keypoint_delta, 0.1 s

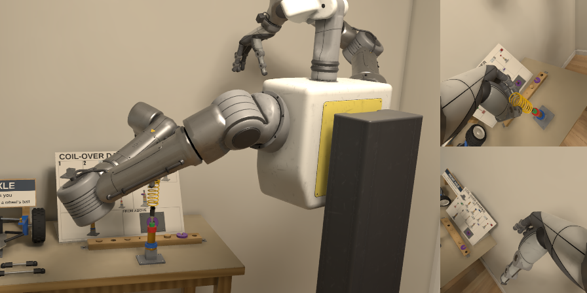R 103 150 1878, 0 100 0, -65 0 76, 104, tips 9 -10 133, 25 112 135, 7 113 135, -11 113 131. L -167 480 1682, 0 100 0, -4 0 -100, 29, tips 15 -28 134, 26 -73 135, 7 -72 135, -11 -47 60. Base. Camera 734, 1 21 98, 100 -6 0

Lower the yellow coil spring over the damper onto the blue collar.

R500500500t500500500 L499524501502500515501500485t501490498i499505499m500504498r500501500 B500500500
